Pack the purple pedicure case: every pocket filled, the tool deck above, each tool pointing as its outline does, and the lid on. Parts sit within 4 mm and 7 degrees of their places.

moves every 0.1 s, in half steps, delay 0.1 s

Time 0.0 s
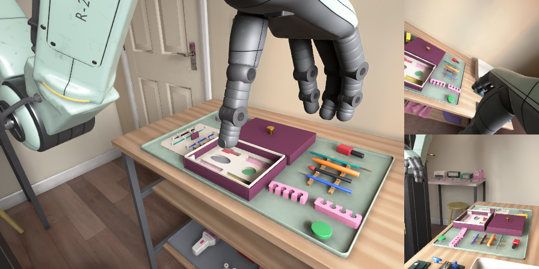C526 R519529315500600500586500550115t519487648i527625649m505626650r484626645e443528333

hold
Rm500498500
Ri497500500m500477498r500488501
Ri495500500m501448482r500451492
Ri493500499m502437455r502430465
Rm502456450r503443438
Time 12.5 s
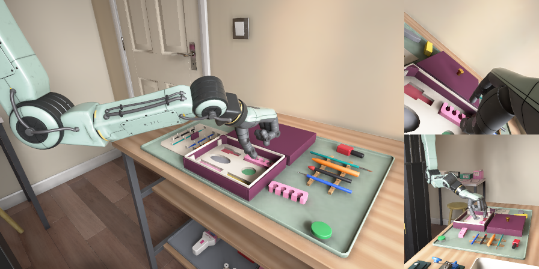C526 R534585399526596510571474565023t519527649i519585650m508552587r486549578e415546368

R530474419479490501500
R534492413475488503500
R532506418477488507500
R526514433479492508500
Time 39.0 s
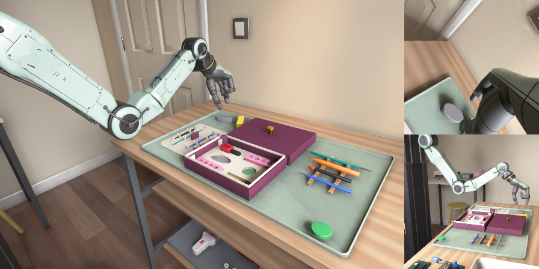C526 R515585488523597488549499587029t519523649i520589650m508553590r487548580e437565411

hold
hold
hold
R502506499499496498500
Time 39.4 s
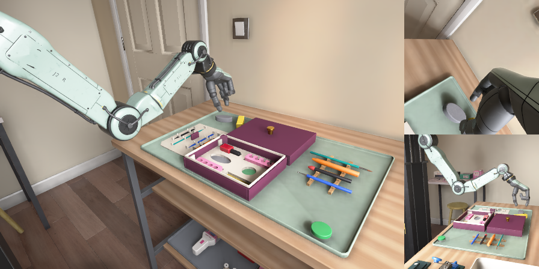C526 R515587488522597488549499587029t519523649i520589650m508553590r487548580e436566411

R502514499499492498500
R500530500500490500500
R500544500500490500500
R502546499
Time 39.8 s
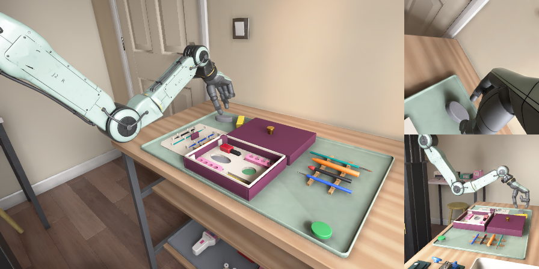C526 R515592488524597489543500590029t519523649i520589650m508552590r487548580e436566409

R502536499
R500524500
R498514501
hold
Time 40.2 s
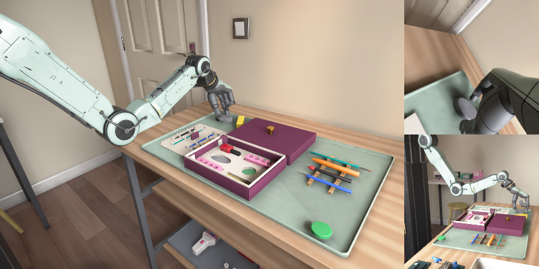C526 R515599488524596489542499591029t519523649i520589650m508553590r487548580e435568408

R500502500500498500500
hold
hold
Rt500503500i500498500
Rt500506500i500495500
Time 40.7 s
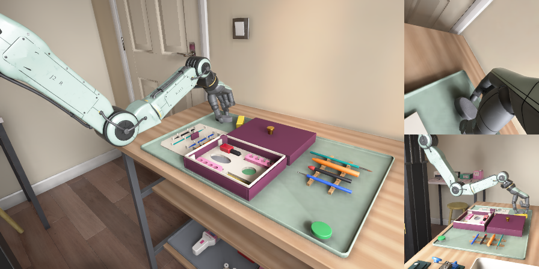C526 R515599488524596490541500591029t519523649i520589650m508552590r487548580e435568407

Ri500495500
Rt500504500i500495500
Rt500504500i500494500
Ri500494500
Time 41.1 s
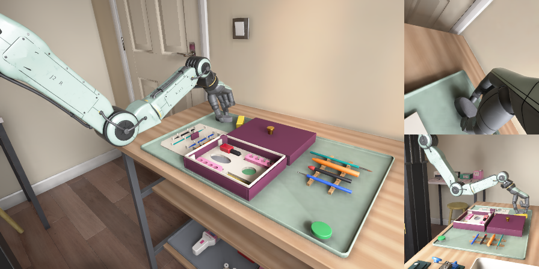C526 R515599488524596490541500591020t519529649i520584650m508552590r487548580e435568407

Rt500500501i500499500
Rt500503499i500496499m500500499
Rt501507498i501492498m500500496r500500497
Rt501508498r500500496
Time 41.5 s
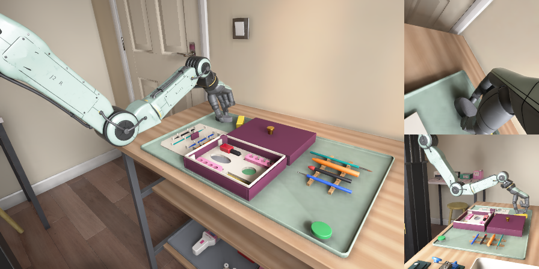C526 R515599488524596490541499591018t519530649i520581650m508553589r487548579e435568407

Rt500508498i501492498m500500496
Rm500500496r500500497
Rm500500496r500500497
Rt501508499m500500496r500500497
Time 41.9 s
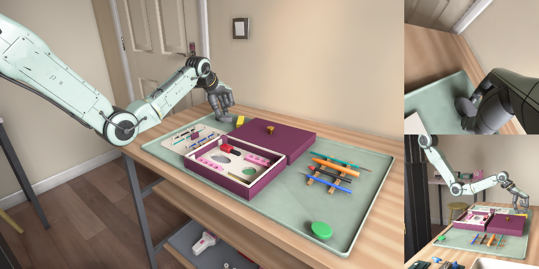C526 R515599488524596490541500591017t519530648i520580650m508553583r487549575e435568407

Rm500500496r500501497
R500496500m500500496r500501497
R500482500
R500466500m500501497r500501497
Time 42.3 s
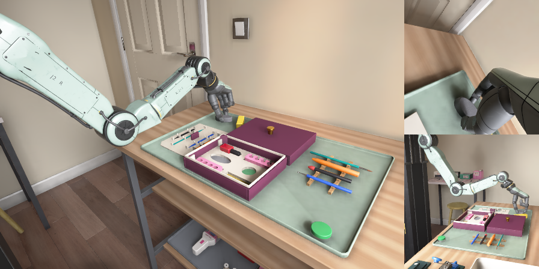C526 R515599488524596490541500591017t519530649i520580650m508553578r487549571e435568407

R498446496504502500500
R498430487509502500500
R496432455518504500500r499502499
R493442424526506499500
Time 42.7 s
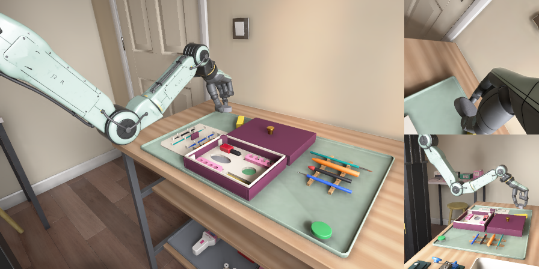C526 R515586486524597495542494590018t519530649i520581650m508554576r487550568e436567408

R489458397530508499500
R487474380532510498500
R486488372526512499500
R484496373517514499500
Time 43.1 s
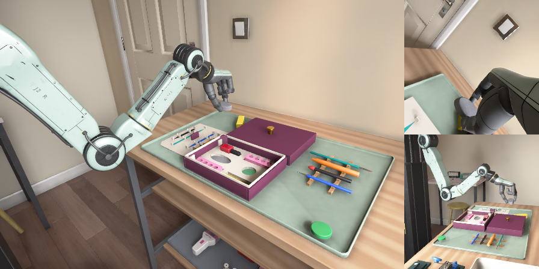C526 R513577464527595515548473584018t519530649i520581650m508554576r486552568e428577391

R486502376505518502500
R486502378492520506500
R487504380484520512500
R490506381481518516500
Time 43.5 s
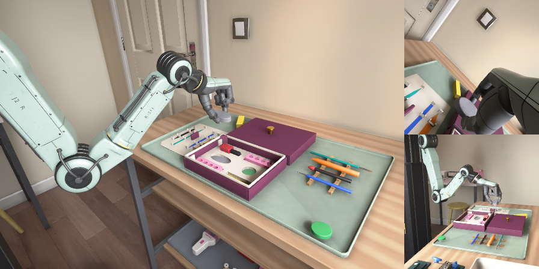C526 R510577440527595516557471577018t519530649i520581650m508554576r486552568e417582378

R492514391481516516500
R492522404484512517500
R493534430489508514500
R498542459492506511500
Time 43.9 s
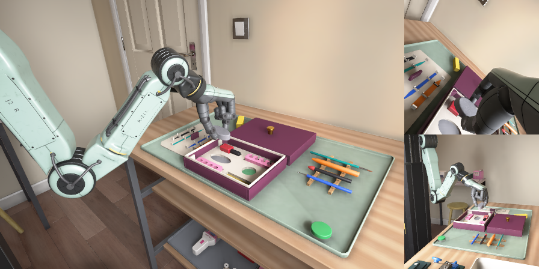C526 R507580415518598502568487572018t519530649i520581650m508554576r486552568e417583373

R500540480
R499532494
R499520498
hold
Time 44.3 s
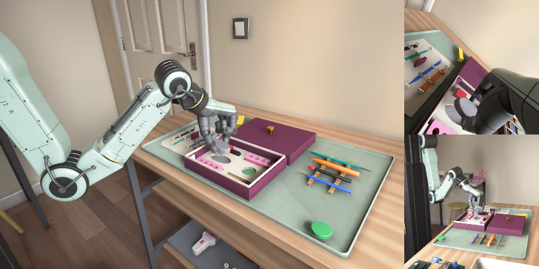C526 R507588409513599498570492571018t519530649i520581650m508554576r486552568e413583372

hold
R501510502498502501500
R501522502
R500528500
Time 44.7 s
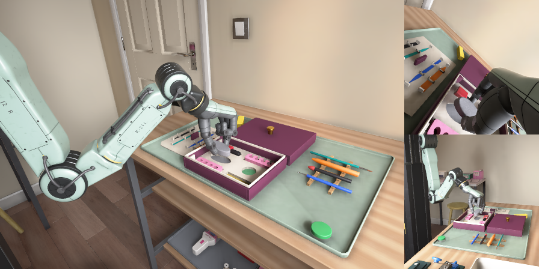C526 R507590409513599497571493570018t519530649i520581650m508554576r486552568e413584372

R500528500
R500520500
R500508500
R500502500
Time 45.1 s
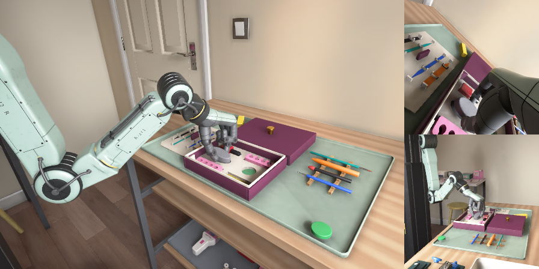C526 R507595409513599497571493570018t519530649i520581650m508554576r486552568e410584371

R502502499
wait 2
R500498500
hold
Rt501506499i501495499
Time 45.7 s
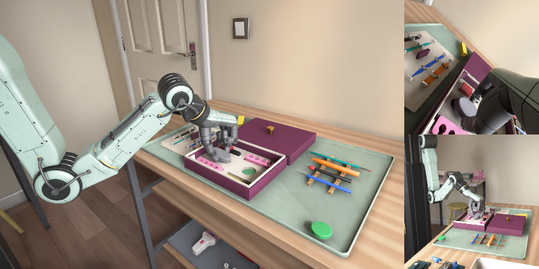C526 R507596409513599497571493570018t519530649i520581650m508554576r486552568e410584371

Rt500502500i500498500
Rt500499500i500501500
hold
Rt500499500
Rt500499500i500501500
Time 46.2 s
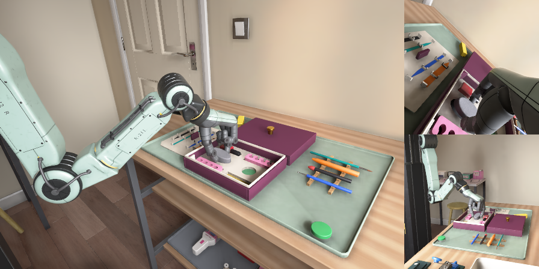C526 R507596409513599497571493570020t519529649i520582650m508554576r486552568e410584371

Rt500497500i499503500
Rm500499503r500499503
Rm500499508r500499506
Ri500501500m500498509r500499506
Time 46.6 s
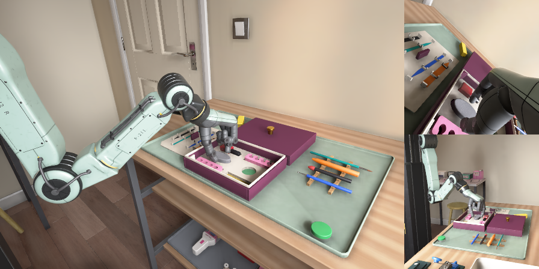C526 R507596409513599497571493570023t519526649i520585650m508553576r486552568e410584371

Ri500501500m500500507r501499506
Rm500500506r501498505
Rm500500503r500498504
Rm500500503r500499503
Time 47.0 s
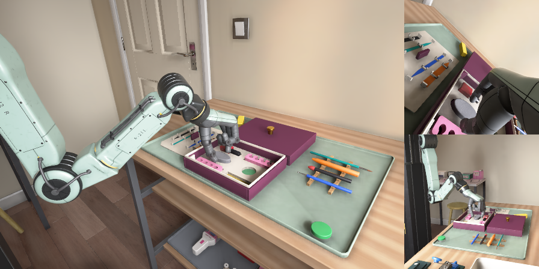C526 R507596409513599497571493570024t519526649i520586650m508552587r487550577e410584371

hold
R500498500
R500486500
R500468500502502499500
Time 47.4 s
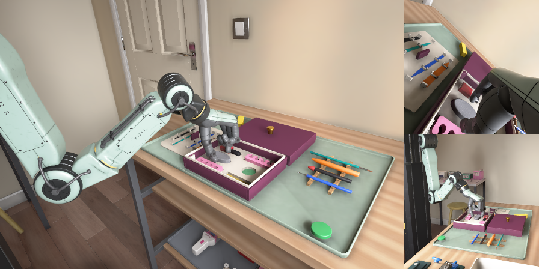C526 R507596409513599497571493570024t519526649i520586650m508552589r487549579e410584371

R502450504504504498500
R505440515507508497500
R513446542515518490500
R524460568523528487500
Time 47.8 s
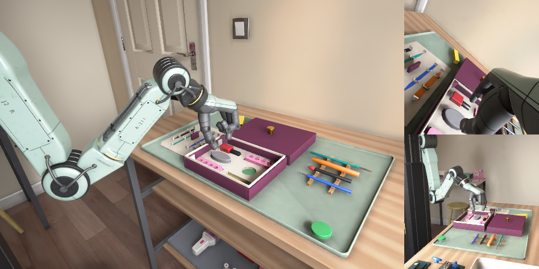C526 R508586411514599500573490567024t519526649i520586650m508552589r487549579e414583372

R529476584526534485500
R530488587527538487500
R529496588525540492500
R531500589523542498500
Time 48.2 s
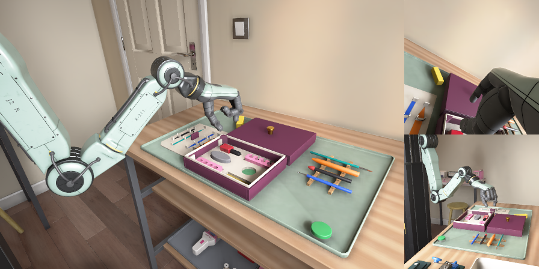C526 R515579431526596514587471539024t519526649i520586650m508552589r487549579e413583376

R534500590520544504500
R535500592518544509500
R536500594516542515500
R535502592514540520500
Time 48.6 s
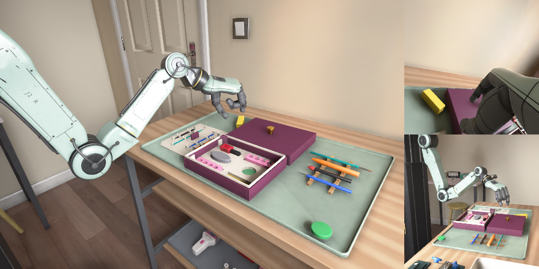C526 R522579451526595519596473504024t519526649i520586650m508552589r487549579e420580387

R534504586512534521500
R530508577510528517500
R523516558509520514500
R516522539506512508500
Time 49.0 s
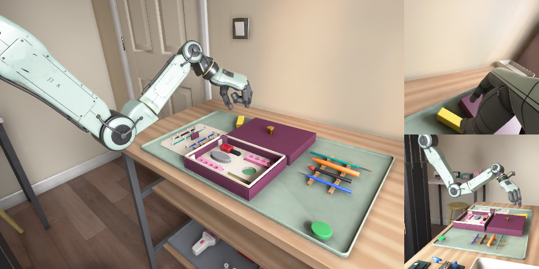C526 R529581470517596522597488478024t519526649i520586650m508552589r487549579e433570405

R508522521504506505500
R502520508
R501512502
R500504500500500500500
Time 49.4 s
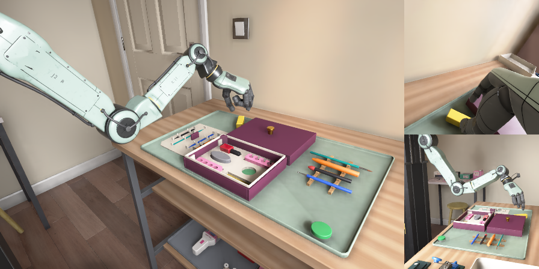C526 R530586474514596523596492474024t519526649i520586650m508552589r487549579e435567409

hold
hold
R502510499t500502500i500498500
R502522499t500503500i500497500
R500536500t501507499i501493499m500501498r500500498
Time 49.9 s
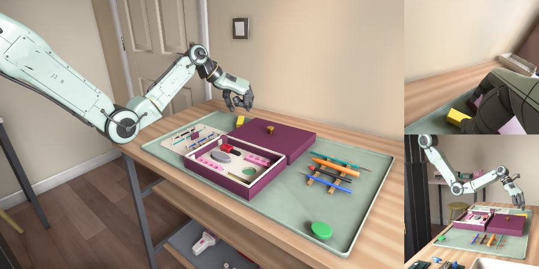C526 R530586474514596523596492474024t519526649i520586650m508552589r487549579e435567409

R500544500t500501500i500499500m499501500r500499500
R500540500t499500500
R500530500t500499500i500502500r500500501
R500520500m500500501
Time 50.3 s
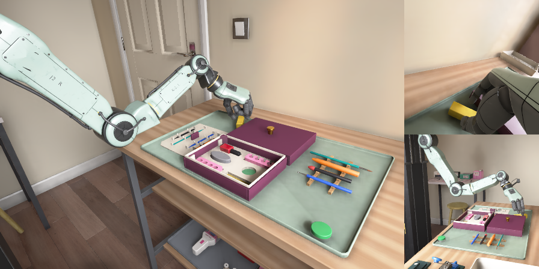C526 R531595474514596523596492474019t520530649i520583650m508553589r487548579e434569407

R499512498
R499504498
hold
hold
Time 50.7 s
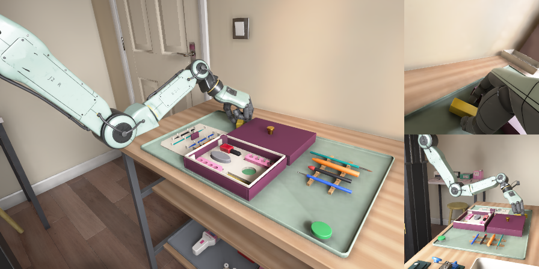C526 R531598474514596523596492474019t520530648i520583650m508553590r487548579e433569406

Rt500503500i500498500
Rt500504500i500496500
hold
Rt500504500i500496500
Ri500496500
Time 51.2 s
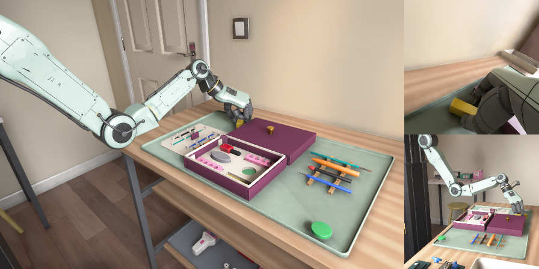C526 R531598474514596523596492474014t520533648i521580650m508553590r487548579e433569406

Rt499503500i500496500
Rt499503500i500496500
Rt500501500i500501500
Rt500502499i500497499m500500499
Rt501505498i501494498m500499496r500500496
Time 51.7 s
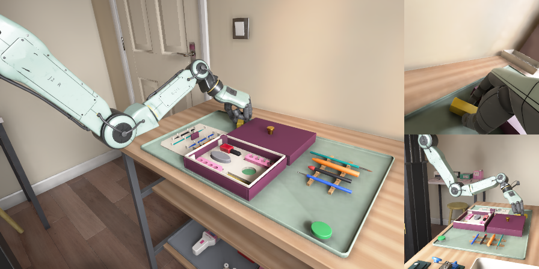C526 R531598474514596523596492474010t519536649i521577650m508553590r487548579e433569406

hold
Rm500500496
Rm500500496r500500497
Rm500500496r500500497
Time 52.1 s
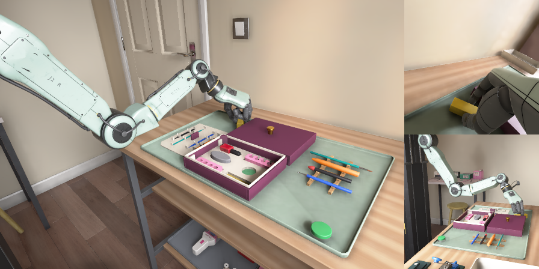C526 R531598474514596523596492474008t520536648i521576649m508552586r487548576e433569406

Rm500500496r500500497
R500496500m500500496r500501497
R500486500e500484500
R500470500m500501497r500501498e500468500
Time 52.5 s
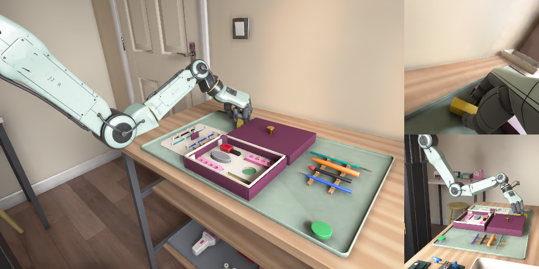C526 R531598474514596523596492474008t520536648i521576649m508552580r487549572e433569406

R500456500e500460500
R500450500r500501499e501460502
R500454500e501460502
R500460500e500460500
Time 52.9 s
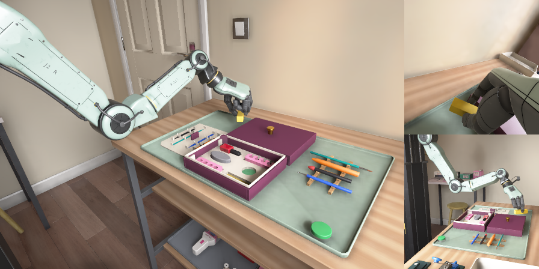C526 R531589474515596523596492474009t520536648i521576649m508553578r487550570e433561406

R500462500e499460498
R500460500e500460500
R500462500e499462498
R500462500e499462498
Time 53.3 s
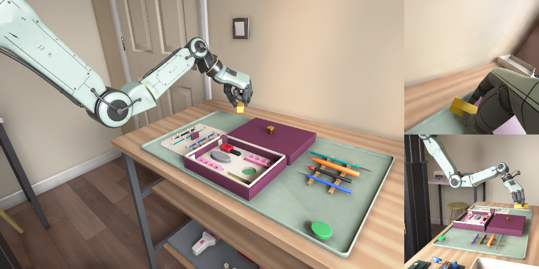C526 R531581474514596523596492474009t520536648i521576649m508553578r487551570e433552406

R500468500e497462499
R500482500e496470497
hold
hold
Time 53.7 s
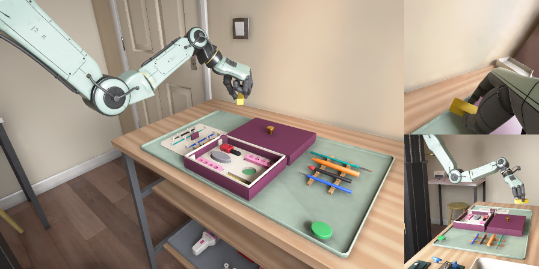C526 R531573474514596523596492474009t520536648i521576649m508553578r487551570e433544406

hold
hold
hold
R497498484500498500500
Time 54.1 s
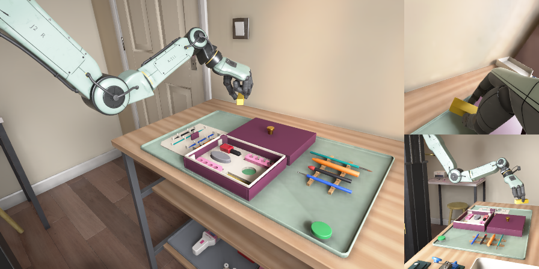C526 R531573474514596523596492474009t520536648i521576649m508553578r487551570e433544406

R494500468499494498500
R490502447496490495500
R488502428495486494500
R484504410492478488500
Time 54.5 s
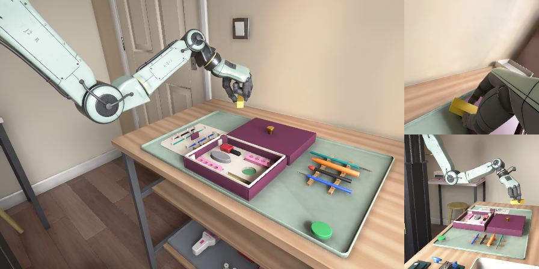C526 R529574465515596522597489480009t520536648i521576649m508553578r487551570e430548401

R482504396488472484500
R479504390485468478500
R479504390484468476500
R482506396484468481500
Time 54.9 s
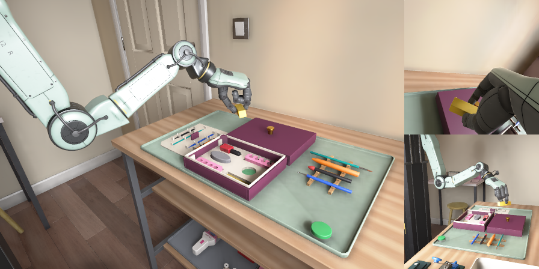C526 R525574442524595518597475503009t520536648i521576649m508553578r487551570e417556384

R482506402484466485500
R487506407484468494500
R489504412486470507500
R493504415485468516500
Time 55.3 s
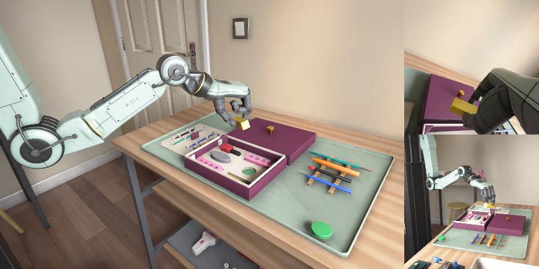C526 R522575420528595513590469530009t520536648i521576649m508553578r487551570e404560372

R496504411486468527500
R496506411487468537500
R496508413490470545500
R498512417494474547500
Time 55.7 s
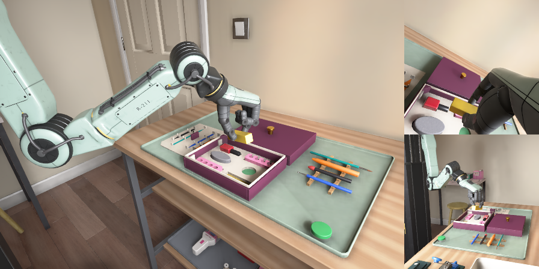C526 R520577400504600509584492554009t520536648i521576649m508553578r487551570e414558370

R500520425496478544500
R500528440498482538500
R499534461499488529500
R499536479499492521500
